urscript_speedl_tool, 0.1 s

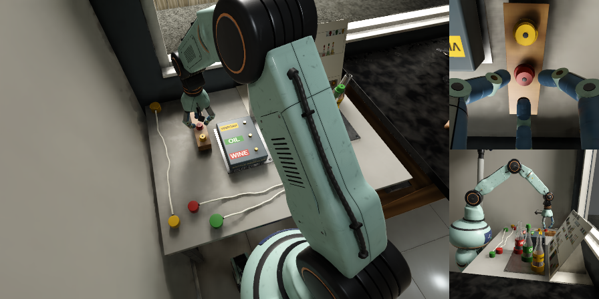R -96 623 500, 1 100 0, -97 1 23, 37, tips 0 -26 147, 23 14 146, -23 13 146. Base. Head -17 59. Camera 698, 0 86 52, 100 0 0

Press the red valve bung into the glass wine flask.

speedl(in_tool([-0.003, 0.002, 0.077, 0.00, 0.00, 0.00]), a=5)
rq_move(200)
set_thumb([0.000, 0.058, 0.008])
set_index([-0.031, -0.020, 0.010])
set_middle([0.036, -0.026, 0.010])
set_base([0.000, 0.000, 0.00])
set_head([0.00, 0.00])
